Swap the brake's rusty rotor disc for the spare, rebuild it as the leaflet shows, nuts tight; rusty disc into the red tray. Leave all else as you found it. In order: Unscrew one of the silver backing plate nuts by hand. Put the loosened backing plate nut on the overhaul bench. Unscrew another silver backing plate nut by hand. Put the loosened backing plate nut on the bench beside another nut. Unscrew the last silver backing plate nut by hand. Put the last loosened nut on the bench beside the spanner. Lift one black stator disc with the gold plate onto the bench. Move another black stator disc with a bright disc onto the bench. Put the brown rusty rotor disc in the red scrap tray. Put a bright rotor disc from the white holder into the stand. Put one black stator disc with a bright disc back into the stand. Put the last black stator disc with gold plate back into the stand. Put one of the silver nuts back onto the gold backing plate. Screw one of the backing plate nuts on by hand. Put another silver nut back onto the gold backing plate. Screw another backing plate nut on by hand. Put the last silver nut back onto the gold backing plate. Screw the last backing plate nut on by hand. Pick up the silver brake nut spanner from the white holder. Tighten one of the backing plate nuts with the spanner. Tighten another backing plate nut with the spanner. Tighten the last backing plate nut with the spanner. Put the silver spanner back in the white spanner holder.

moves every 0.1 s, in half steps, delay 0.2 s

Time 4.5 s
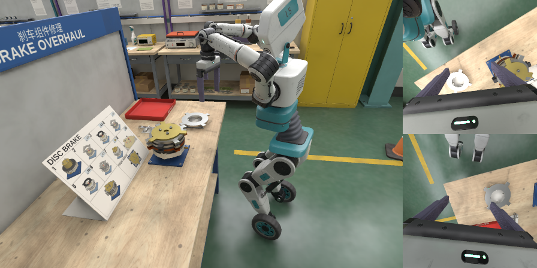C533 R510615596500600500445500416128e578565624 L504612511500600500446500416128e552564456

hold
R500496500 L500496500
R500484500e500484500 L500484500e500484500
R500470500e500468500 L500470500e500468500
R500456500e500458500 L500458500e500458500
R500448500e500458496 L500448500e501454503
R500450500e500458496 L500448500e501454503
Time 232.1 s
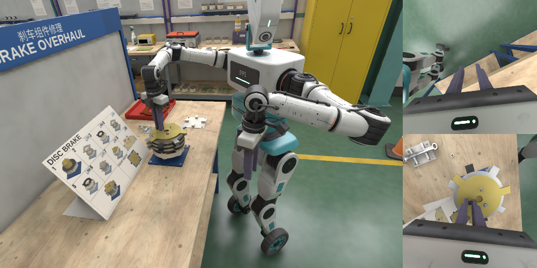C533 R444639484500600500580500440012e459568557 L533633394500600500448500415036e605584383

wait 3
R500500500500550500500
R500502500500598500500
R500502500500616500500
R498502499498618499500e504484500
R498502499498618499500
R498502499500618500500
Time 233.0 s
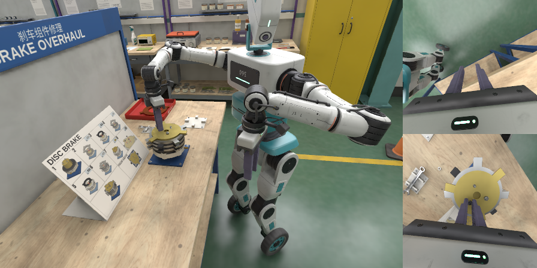C533 R444639484500600500534500406012e460567557 L533632394500600500448500415036e605584383

R498502499500618500500
R497502501500618500500
R497502501500618500500e506482497
R497502501500618500500
R497502501502618501500
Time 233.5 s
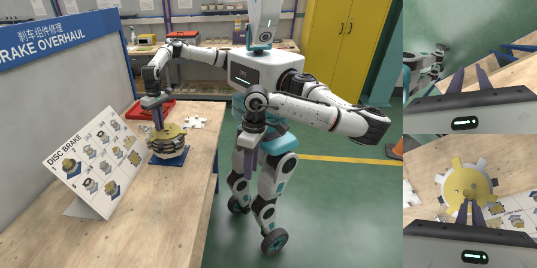C533 R444639483500600500424500435012e461562556 L533632394500600500448500415036e605584383

R497502501502618501500
R497502501500620500500e507480495
R497502501500620500500
R499502502502618501500
R499502502502618501500
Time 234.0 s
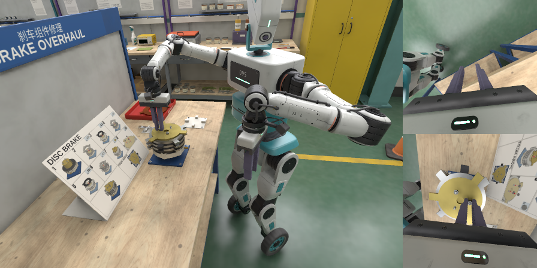C533 R444639483500600500404500529013e463559555 L533632394500600500448500415036e605584383

R499502502502618501500e512478491
R499502502500618500500
R499502502502618501500
R499502502502618501500e505492496
R499502502500618500500e500500500
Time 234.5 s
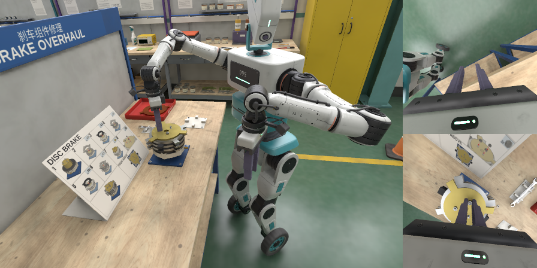C533 R443639484500600500484500599013e465554553 L533633394500600500448500415036e605584383

R499502502500618500500e499502502
R499502502500618500500
R499502502500610500510
R499502502500570500508
hold
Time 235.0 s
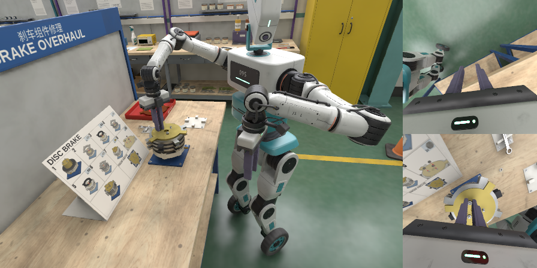C533 R443640484500600500581500559013e466552553 L533632394500600500448500415036e605584383

hold
R501500498500492500500
R502498497500452500500
R502498497500408500500
R500500500500386500500
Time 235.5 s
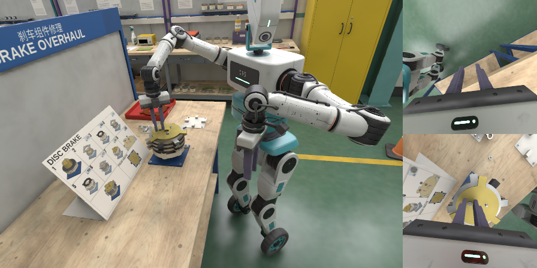C533 R443640484500600500593500537021e466551552 L533632394500600500448500415036e605584383

R498500499500384500500
R500500500500384500500
R500500500500384500500e493514505
R500500500500384500500
R500500500500384500500
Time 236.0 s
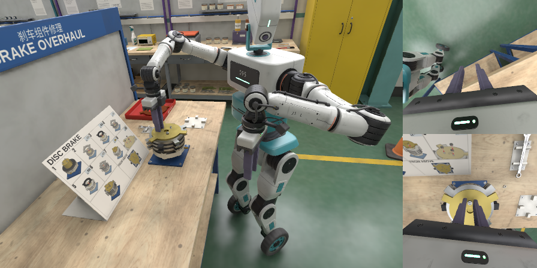C533 R443640484500600500525500597021e464556554 L533632394500600500448500415036e605584383

R500500500500384500500
R500500500500384500500
R500500500500384500500
R500502500500384500500e496512507
R500500500498384499500
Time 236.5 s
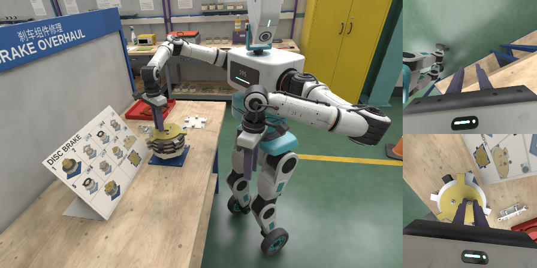C533 R443639484500600501426499567021e462561555 L533633394500600500448500415036e605584383

R500500500498384499500
R500500500500384500500
R500500500500382500500e497510501
R500500500500384500500
R500500500500384500500
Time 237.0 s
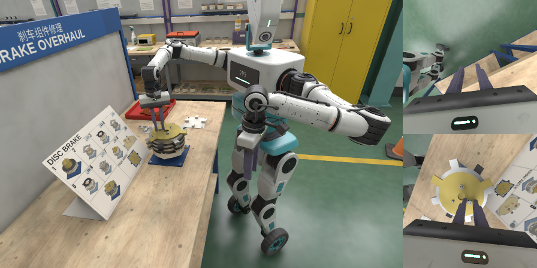C533 R443640484500600500406500465021e460565557 L533632394500600500448500415036e605584383

R500500500500384500500
R500500500500384500500
R500500500500384500500e498508499
R500500500500384500500
R501500498500384500500
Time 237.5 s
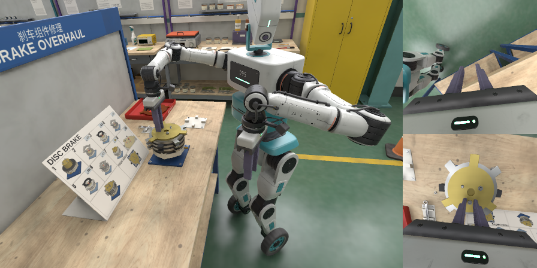C533 R443640484500600499488500401021e459569557 L533632394500600500448500415036e605584383

R500502500500392500480
R500500500500432500500
R500500500500474500500
hold
hold
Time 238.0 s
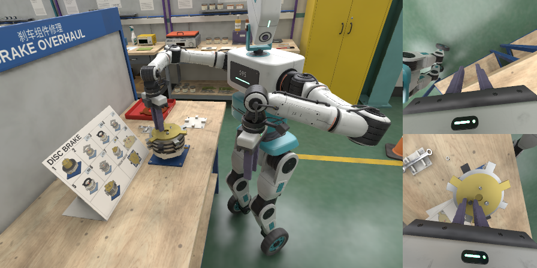C533 R443639484501600500574499433021e459572557 L533632394500600500448500415036e605584383

hold
R499500502500510500500
R499500502500550500500e502488501
R499500502500592500500
R499500502502612501500
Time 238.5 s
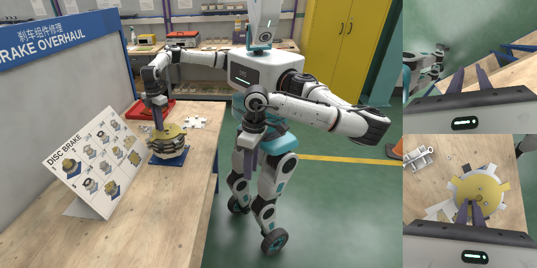C533 R444640484501600500573499432013e459572557 L533632394500600500448500415036e605584383

R499500502502616501500
R500500500500616500500
R500500500500616500500e504486498
R500500500500616500500
R499500502500616500500
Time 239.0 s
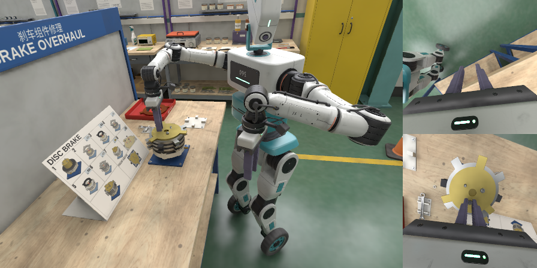C533 R444640484500600500484500401013e459569557 L533633394500600500448500415036e605584383

R499500502500616500500
R500500500500616500500e505482496
R500500500500616500500
R500500500500618500500
R499500502500618500500
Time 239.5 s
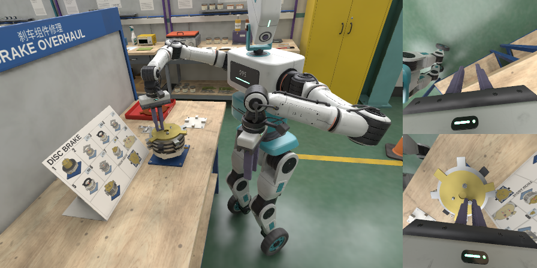C533 R444640484500600500405500469012e460565557 L533632394500600500448500415036e605584383

R497500501500616500500e507482492
R497500501502616501500
R497500501502616501500
R497500501500616500500
R497500501500616500500
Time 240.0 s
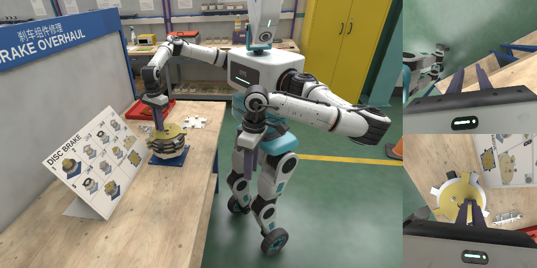C533 R444640484500600500429500570013e462561556 L533633394500600500448500415036e605584383

R499500502502616501500e510476490
R499500502502616501500
R499500502502616501500
R499500502502616501500
R499500502502616501500
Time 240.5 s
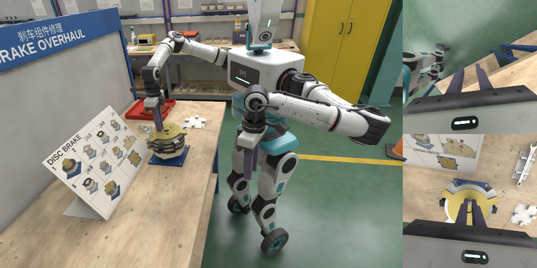C533 R444640484500600500539500592012e464555554 L533632394500600500448500415036e605584383

R499500502500610500510e514478487
R499500502500568500508
R499500502502524501500
hold
hold
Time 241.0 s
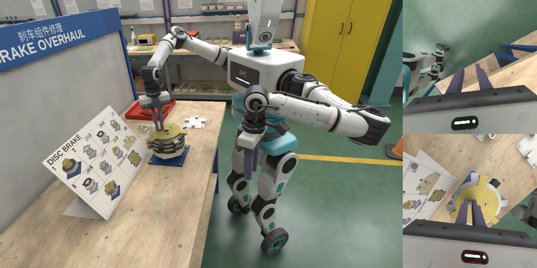C533 R444640484500600499595500531012e467551552 L533633394500600500448500415036e605584383

hold
hold
hold
hold
R500500500500452500500
R500500500500404500500
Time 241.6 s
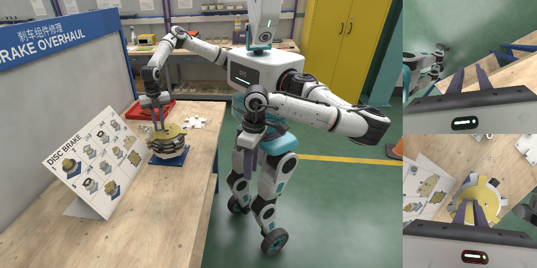C533 R443640484500600500595500531020e467551552 L533632394500600500448500415036e605584383

R500502500501386498500
R500502500500384500500
R500500500500382500500
R500500500500382500500e492516507
R498500499500384500500
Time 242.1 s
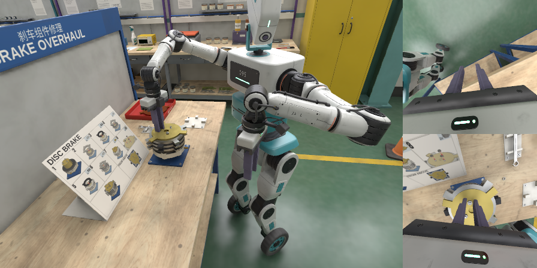C533 R443640484500600500545500589021e464556554 L533633394500600500448500415036e605584383

R499500502500384500500
R500500500500384500500
R500500500500384500500
R500500500498384499500e495510504
R500500500500384500500
